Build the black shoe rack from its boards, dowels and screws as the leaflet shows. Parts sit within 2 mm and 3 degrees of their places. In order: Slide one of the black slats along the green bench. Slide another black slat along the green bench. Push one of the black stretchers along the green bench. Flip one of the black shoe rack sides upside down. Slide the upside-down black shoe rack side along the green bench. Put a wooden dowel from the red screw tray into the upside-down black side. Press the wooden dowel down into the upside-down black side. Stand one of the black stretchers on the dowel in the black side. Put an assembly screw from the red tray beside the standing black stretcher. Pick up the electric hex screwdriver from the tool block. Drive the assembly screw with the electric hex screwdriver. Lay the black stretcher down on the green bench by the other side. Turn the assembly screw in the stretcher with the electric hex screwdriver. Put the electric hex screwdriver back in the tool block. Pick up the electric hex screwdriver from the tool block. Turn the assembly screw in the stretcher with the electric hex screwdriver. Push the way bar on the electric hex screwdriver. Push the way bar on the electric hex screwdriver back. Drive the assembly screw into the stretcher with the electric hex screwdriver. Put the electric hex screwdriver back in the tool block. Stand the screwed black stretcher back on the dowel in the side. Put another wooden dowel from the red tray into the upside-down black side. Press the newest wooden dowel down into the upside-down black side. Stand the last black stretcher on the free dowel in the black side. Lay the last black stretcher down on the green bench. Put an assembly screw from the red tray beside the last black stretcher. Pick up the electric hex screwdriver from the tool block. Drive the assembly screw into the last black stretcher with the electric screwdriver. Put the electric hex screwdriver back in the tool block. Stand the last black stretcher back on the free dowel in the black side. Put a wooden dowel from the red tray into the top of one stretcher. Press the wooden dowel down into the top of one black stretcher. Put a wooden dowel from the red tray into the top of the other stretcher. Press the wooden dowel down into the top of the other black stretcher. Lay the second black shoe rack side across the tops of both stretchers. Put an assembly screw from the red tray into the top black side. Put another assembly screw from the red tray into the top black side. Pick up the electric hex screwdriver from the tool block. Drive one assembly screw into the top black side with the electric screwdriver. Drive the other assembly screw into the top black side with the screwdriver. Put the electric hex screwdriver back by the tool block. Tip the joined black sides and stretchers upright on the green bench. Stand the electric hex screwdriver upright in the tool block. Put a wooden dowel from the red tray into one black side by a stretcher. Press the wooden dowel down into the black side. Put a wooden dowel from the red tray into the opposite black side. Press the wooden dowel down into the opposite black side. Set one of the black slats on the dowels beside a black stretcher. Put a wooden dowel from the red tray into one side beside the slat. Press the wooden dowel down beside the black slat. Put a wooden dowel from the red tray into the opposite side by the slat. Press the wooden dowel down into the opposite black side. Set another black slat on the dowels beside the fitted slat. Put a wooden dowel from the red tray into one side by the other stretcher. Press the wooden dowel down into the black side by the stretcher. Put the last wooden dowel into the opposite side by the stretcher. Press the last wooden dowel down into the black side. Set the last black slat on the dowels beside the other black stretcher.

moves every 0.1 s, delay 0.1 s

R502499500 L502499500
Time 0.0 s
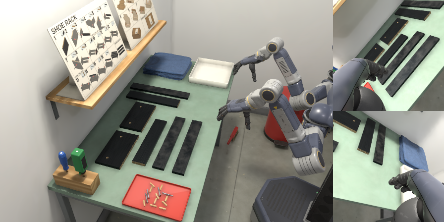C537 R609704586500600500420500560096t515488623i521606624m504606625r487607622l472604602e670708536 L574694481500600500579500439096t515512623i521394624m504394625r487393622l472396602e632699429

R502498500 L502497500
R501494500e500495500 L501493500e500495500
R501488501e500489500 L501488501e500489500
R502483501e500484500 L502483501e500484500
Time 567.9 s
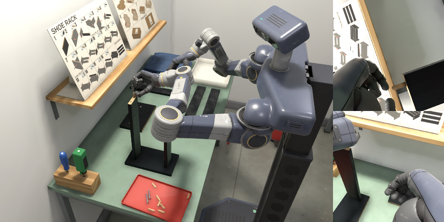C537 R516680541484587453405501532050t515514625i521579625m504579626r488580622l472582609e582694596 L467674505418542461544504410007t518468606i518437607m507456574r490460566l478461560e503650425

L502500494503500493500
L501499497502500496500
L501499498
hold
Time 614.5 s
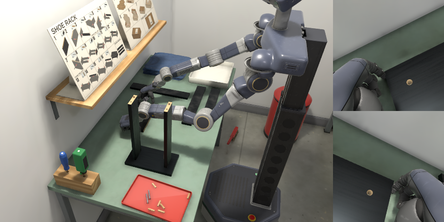C537 R472768613493597479407501537048t504504623i512590625m506544569r490540561l479539555e575700632 L453768555506597523596501473063t511508622i514404625m506456575r490460565l479461560e548713508

R500500486t511499501i503500500r500501499 Lt515491502i508519502
R500499486i503500501m500501500r500501501l500501500 L507499512t515491502
R500496487t512498502i504500501m500500502l500500502 L507497512
R500494486t512497502m500500503r499500503 L507495512t515490501
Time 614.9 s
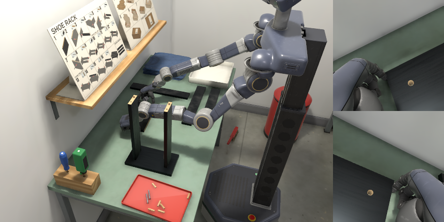C537 R472769613493597479407501537048t502504623i512592625m506544567r491541560l479540554e576701633 L453768555506597522596500473059t513506623i514408626m506456575r490460565l479461560e548713508

R500490486i504500500l500499502 L507492511t514490501i508515501
R500486485m500500502r500500502l500499502 L508490510t514490501i508514501
R499486485t513497501i503501500m500500502r500500502 L508489511
R499487485 L507491511t513491501i507512501
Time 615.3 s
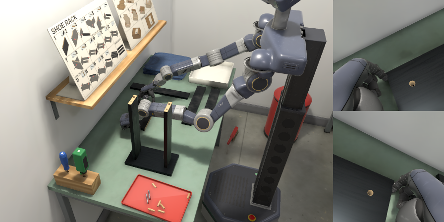C537 R473766613493597479407501537049t502504624i512592625m506544570r490541562l478539557e577701634 L453765555506597522596500473056t514503624i516409626m506456575r490460565l479461560e548714507

R499488485l501500501 L506493511t513490501i507511501
R498490485m500500501 L506494511
Lt513489501i507510501
Li507509501
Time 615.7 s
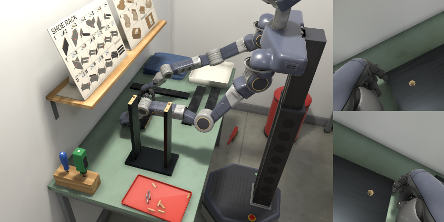C537 R473764613493597479407501537048t502504623i512592625m506544572r490541564l479539558e577701636 L454762555506597522596500473055t515503624i516409626m506456575r490460565l479461560e548714507

hold
Rr500500501 Lt514489501i507509501
Li507509501
R499496486 L506500512t514489501i507509501
R499499486 L506502512i506509501
R498502485 L506505512i506509501
R498504485 L506507511t514490501i506509501
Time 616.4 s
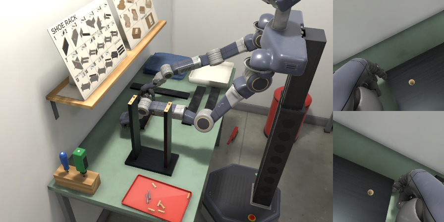C537 R473764613493597479407501537048t502505623i511593625m506544572r490541565l479539558e577701635 L454763555507597522596500472054t515501624i516407626m506456575r490460565l479461560e548714507

R499504485 L505507511
R499503486 L505506511
R500500488 L505503509i506509502
R501497491 L504500505t514491501
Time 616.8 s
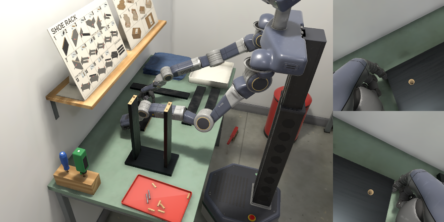C537 R473768613493597479407501537048t502505623i511593625m506544572r490541565l479539558e577702634 L454767555507597522596500472054t515500625i516406625m506456575r490460565l479461560e548714507

R501496494 L502498502i505509502
R502496497 L501498500i504508501
R502496499 L501498500t511495500i503505500
R501497500 L501498500t510497500i500502500
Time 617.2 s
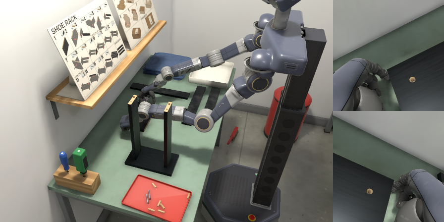C537 R474768613492597478407501536049t506504624i512592625m506544572r490541565l479539558e578702635 L454767554507597523596500471047t518496625i520411627m506456575r490460565l479461560e548714507

Lt508499500i499499500
R501497498 L501498501t507501500i498497500
Lt506502500i496494499
Lt505503499
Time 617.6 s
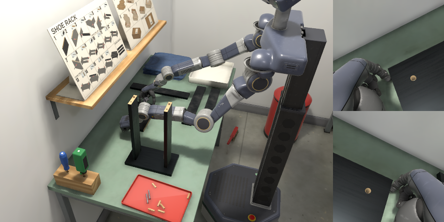C537 R474768614492597477407501536050t509503624i514592625m506544572r490541565l479539558e578702635 L453767553507597523595500470046t520495626i519412627m506456575r490460565l479461560e548714507

Lt505503499i497496499
R501497499 L501498500t503503499
R502498502 L501498499t503503499
R504499503 L502500498500499500500t502502500
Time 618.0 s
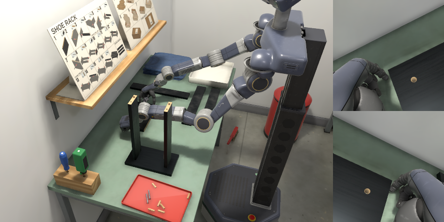C537 R474768614492597477406501535051t510502624i514592625m506544572r490541565l479539558e579703635 L453767553507597523595500470052t519499625i516406626m506456575r490460565l479461560e548714507

R506499503500500501500t504497500i501502500m500500502r500500502l500500502 L504501499500498500500t501502500
R505500501 L506501502t500502500
R503500499t503497500 L506501504500499501500t499502500
L504501503t499502500
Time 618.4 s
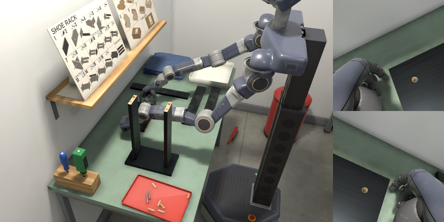C537 R475768615491597477406500535053t514500625i515594625m506544574r490541566l479539559e580704637 L454768553507597523596500472054t519500625i515406626m506456575r490460565l479461560e549715506

Lt500501500
Rt504498500 Lt500501500
R501499500 L501499500
R501500499 L502499501t501500499
R501501498t504499500 L503500503500500500500t501500499
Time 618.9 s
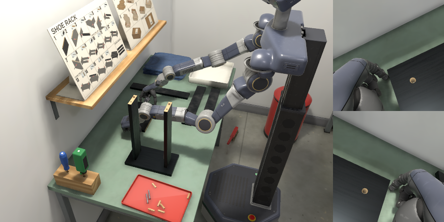C537 R475768615491597477406500535055t514498624i515594625m506544574r490541566l479539560e580704637 L455768554506597523596500472056t515502625i515406626m506456575r490460565l479461560e550715506

R501501497500500500500t504500500 L504501504
Rt505500500 L503500503
Lt504500501
hold
Rt506500500 Lt505500501
L502501501t506500500
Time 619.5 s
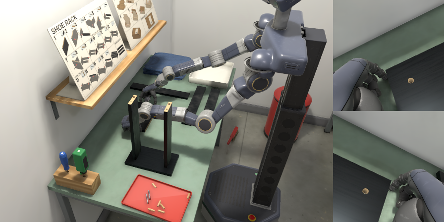C537 R475769615492597477406500534055t514499624i515594625m506544574r490541566l479539560e580704636 L455768555507597523596500472055t512501624i515406626m506456575r490460565l479461560e550715507

R501500498 L502502501501500501500
R500500497t507501500 L502502502501500502500t507500500
R500500495 L503501505i500499500
R499500494 L504501506
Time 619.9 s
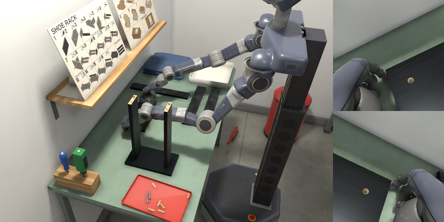C537 R475769615492597477406500534055t513499624i515594625m506544574r490541566l479539560e580704636 L455768555505597524596502471055t513501624i515406626m506456575r490460565l479461560e551716507

Lt508499501
R500500495t509501501 Lt510499501
Rt510501501
Rt511501501 Lt511499501i501500499
R500500494t512502501 L503501506t512499501
R499500492 L504501508t513499501
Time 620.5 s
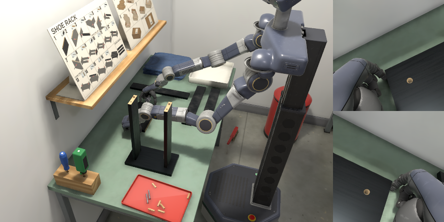C537 R475769614492597478406500534055t512499624i515594625m506544574r490541566l479539560e579703636 L456768555505597523596502471055t511501624i514406625m506456575r490460565l479461560e551716507

R498500489t513502501 L505501510i502500500
R498500488t514502501 L505502511t515499501
R498500488t516502501 L505502512t516499501i503500501
R498500488t518503501i503500501 L506502512t518499501
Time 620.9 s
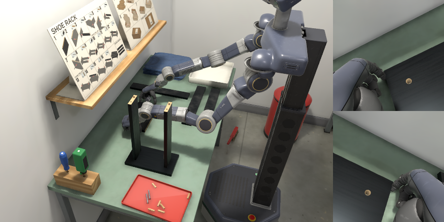C537 R475769614493597478406501535055t510499624i513594625m506544574r490541566l479539560e579703635 L456768556505597523596501471055t509501624i513406624m506456575r490460565l479461560e551716507

R498500487t520503501i504500501 L506502512t520498500i505500501
Rt521503501 L506502513
Rt522503501i505500501 Lt521498500i506500501
Rt523504500
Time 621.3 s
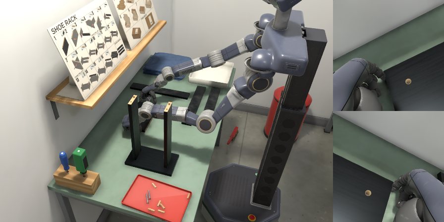C537 R475769614493597479406500535055t509499624i513594625m506544574r490541566l479539560e578703635 L456768556505597522596502472055t509500624i512405625m506456575r490460565l479461560e551716507

Rt524504500i506500500 Lt523498501i507501502
R498501486t525504500 Li507501501
Rt525504500i506500500
Rt526505500i506500501 Lt524498501i508501501
R498499486t526505500i506500501 L506501513t524498500
R498498486t527505500 L506500513t525498500
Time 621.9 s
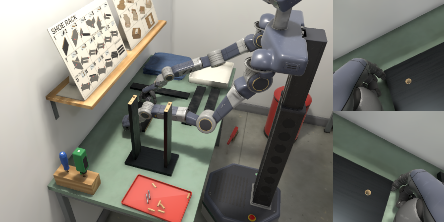C537 R475769614493597479406501535055t510499624i514594625m506544574r490541566l479539560e578703635 L456768556505597522596502472055t509500624i513405625m506456575r490460565l479461560e551716507

R498495485i507499501 L507497513i508502501
R499491484 L507493513t525499500
R499486484t527504499 L508488513
R500481484t528503499 L509485512t525500499i507503500
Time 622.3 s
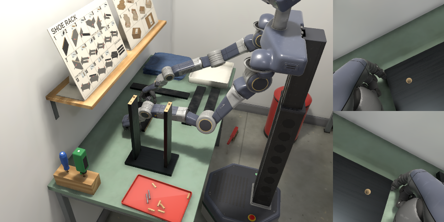C537 R475768614493598479406501535054t511501624i515596625m506544574r490541566l479539560e579703636 L456767556505597522596502472054t510499624i515404625m506456575r490460565l479461560e551716507

R500480483t528503499 L509485512t526500499
R500482483t528503499i505497500 L508486512i507504501
R499485484t529503499 L507488513t526499499
R498487484i505496501 L507491513
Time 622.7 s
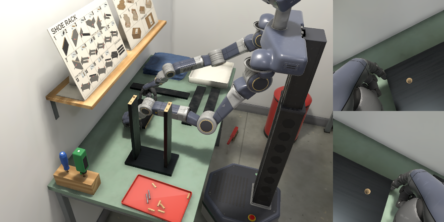C537 R476762614493598480406500535054t511501624i516596625m506544574r490541566l479539560e580703638 L457761555504597522596502472055t511500624i515405625m506456575r490460565l479461560e552717506

R498490484 L507494513t527499499i507504501
Ri504497501
Ri504497501 Lt527499499
Lt528499499i506504501
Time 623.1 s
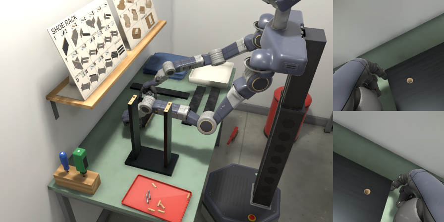C537 R476760614493598480406500535054t512500624i516595625m506544574r490541566l479539560e581703639 L457759555504597522596502472055t512501624i516406625m506456575r490460565l479461560e552717506

Ri504497501
R499494484 L508498515
R500491485 L510495516502500499500t527498499i505503501
R503489487 L514492517t527497499
R505486489498499501500 L516490518502499499500
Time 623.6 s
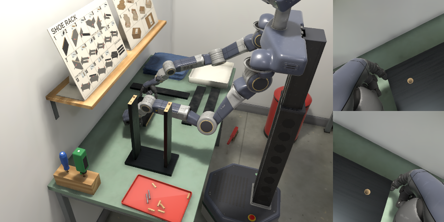C537 R477759615493598480406500535054t511500624i515595625m506544574r490541566l479539560e581703639 L458758555505597522596502472055t513501624i516406625m506456575r490460565l479461560e552717506

R508483490 L519487519i505503501
R510481492497499502500 L522484521502499499500
R512480493497498502500i503496501e507500510 L524482522502498499500t527497499
R513478495 L525481522503498499500i504503501
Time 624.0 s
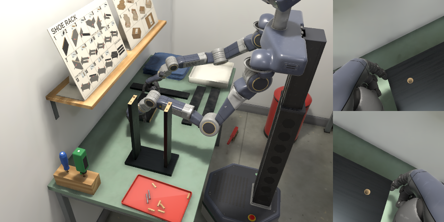C537 R481753618493598479405500533054t511500624i515594625m506544574r490541566l479539560e585704644 L463752558504598522597502474055t513501624i516406625m506456575r490460565l479461560e555719506

R513477495498499501500 L525480522503498499500i504502501
R513478495498498500500 L525480522
R514479495 L525480522502498498500
R514479495497499501500i504497501 L525479522t527497499
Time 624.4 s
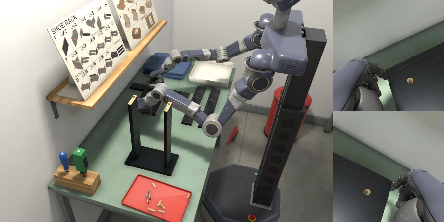C537 R487745622494598480404500530054t511499624i515594625m506544574r490541566l479539560e590704650 L471744562504597523597502477055t513501624i516406626m506456575r490460565l479461560e559722506

R514479495497499501500 L525479522502498499500
R514478495498498501500t529505500 L525480521i503502501
R514478495 L525480521502498499500
R514479496498499500500e505495508 L525480521t527497499i503502500
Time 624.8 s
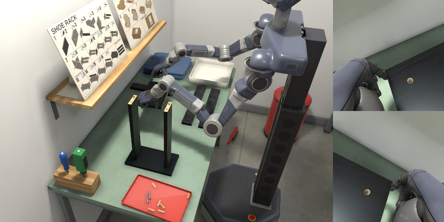C537 R494736626495598480404500527054t512499624i515594626m506544574r490541566l479539560e595704654 L479736566504597523598501479055t512501624i516406626m506456575r490460565l479461560e560722508

R514479496498498500500 L525480521502498499500
R515479496 L525480520502498499500t527496499
R515479496498499501500i503497500 L525479520502498499500
R515479496498499500500 L525479520503498499500
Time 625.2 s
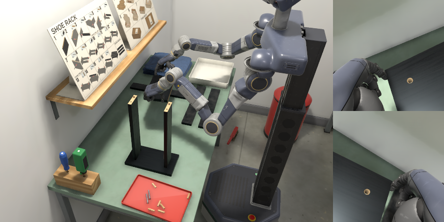C537 R500728631496598480403501524054t512500625i515594626m506544574r490541566l479539560e599702658 L488728570503597523598501482055t512500624i515406625m506456575r490460565l479461560e561723509

R515480496498498500500 L524479520502498499500
R514480496t528505499 L524479520502498499500e490494508
R514480496498499500500t528505498 L524479519502498499500i503503501
R514481495498498500500i503497501 L523481518502498499500
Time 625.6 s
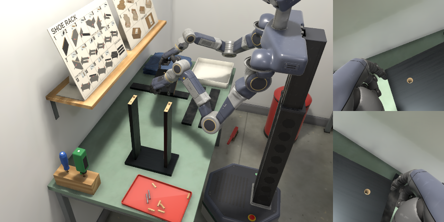C537 R507720635497598480402501522054t512500625i515594625m506544574r490541566l479539560e603701662 L496719574503597524599500485054t512500624i515405625m506456575r490460565l479461560e559721512

R512483494 L521482517502498499500
R510485493e502495505 L519485516
R508488492498500501500 L516488515502499499500
R506491491498500500500 L513491513i503503501
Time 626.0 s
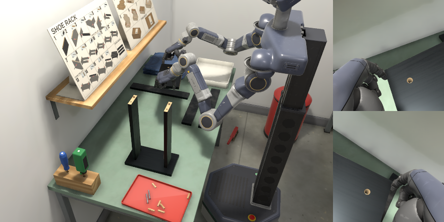C537 R512713638497598480402501519054t512499624i515594625m506544574r490541566l479539560e606699665 L503713577503597524599500487054t512500624i515405625m506456575r490460565l479461560e556720514

R504494489 L509493511502499500500
L506496510
R500499486498500501500t528505500 Lt527497499
hold
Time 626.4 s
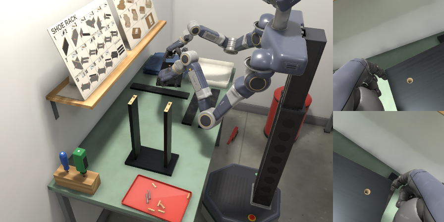C537 R513712639498598480402502519054t512499624i515594625m506544574r490541566l479539560e607698666 L504711578503597524599500487054t512500624i515406626m506456575r490460565l479461560e555719516

hold
R500497486t528505499 L505497509
R500493486e496496498 L505493509e498493504
R500488486e497490497 L505487509e499487504
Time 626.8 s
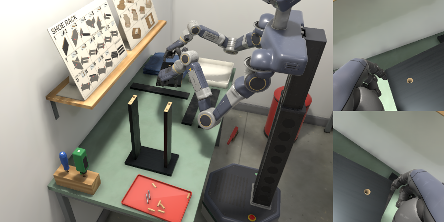C537 R513711639498598480402502518054t512500624i515594625m506544574r490541566l479539560e607698666 L504710578503597524599500487055t512500624i515406626m506456575r490460565l479461560e555719516

R500483486e497484497 L505482509e499481504
R500478486t527505499e496481497 L505478509e498478504
R500474486e494479498 L504473509i503503500e496475506
R500475486e495479498 L504474509e496476506
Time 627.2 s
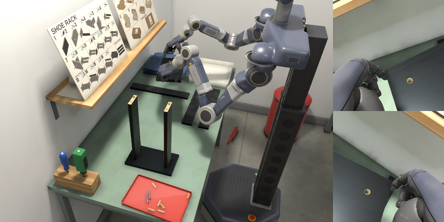C537 R513703639498598480402502518054t512500624i515594625m506544574r490541566l479539560e607691666 L504702578503597524599500487055t512500624i515406625m506456575r490460565l479461560e555712516

R500478486e496480498 L504478509e498478504
R500479486e496481497 L505479508e499479504
R500478486e495481497 L505478508e499478504
R500478486e495480497 L505478509e499478505
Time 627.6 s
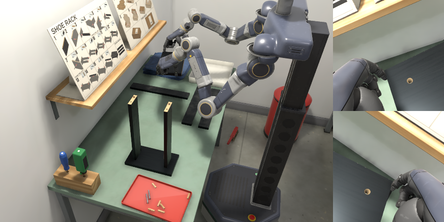C537 R513693639498598480402502518054t512500624i515594625m506544574r490541566l479539560e607681667 L504692578503597524599500487055t512501624i515406625m506456575r490460565l479461560e554702516

R500478486e496480498 L504478509e498478505
R500479486t527505500e496481497 L504479509t527496500e499479504
R500479486e496481497 L505479509i504502502e499478504
R500479486e496481497 L505479508e499478504
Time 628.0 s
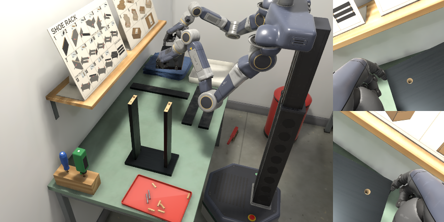C537 R513684639498598480402501518054t512500624i515594625m506544574r490541566l479539560e607672667 L504683578503597524599500487055t512501624i515406625m506456575r490460565l479461560e554693516

R500479486e496481497 L505478508t527496499e499479504
R500479486e496481497 L505479509e499479504
R500479486i503497501e496481497 L505479509e499479504
R500479486t527505499e496481497 L504480509e499479504
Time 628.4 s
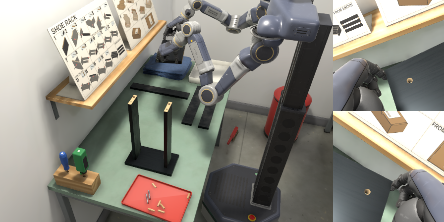C537 R513675639498598480402502518054t512500624i515594625m506544574r490541566l479539560e607663667 L504674578503597524599500488054t512500624i515405626m506456575r490460565l479461560e554684516

R500480486e496482497 L504480509i504504500e500479504
R500480486e496482497 L505480509e500479504
R500482486e497483497 L505481508t526497499e501480504
R500486486e498486496 L505486508e503483502
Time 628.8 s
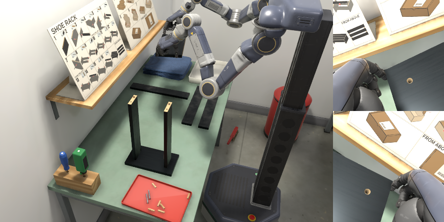C537 R513667639498598480402501518054t512500624i515594625m506544574r490541566l479539560e607655666 L504666578503597524599500488054t512500624i515406625m506456575r490460565l479461560e554675516

R500492486e497492497 L505492509e502490503
Ri504497501
hold
hold
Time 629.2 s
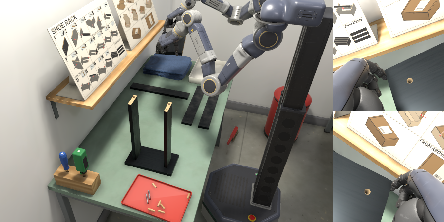C537 R513664639498598480402501518054t512500624i515594626m506544574r490541566l479539560e607650666 L504664578503597524599500488055t512500624i515406625m506456575r490460565l479461560e555671516

hold
hold
hold
B500500504
B500500515
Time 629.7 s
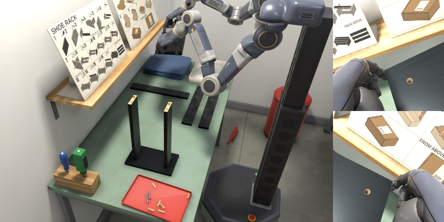C537 R513664639498598480402501518054t512500624i515594626m506544574r490541566l479539560e607650666 L504663578503597524599500488055t512500624i515406625m506456575r490460565l479461560e555671516

B500500530
B500500545
R500499484 B500501557
R501499484498501500500 Lt526496499 B500501565
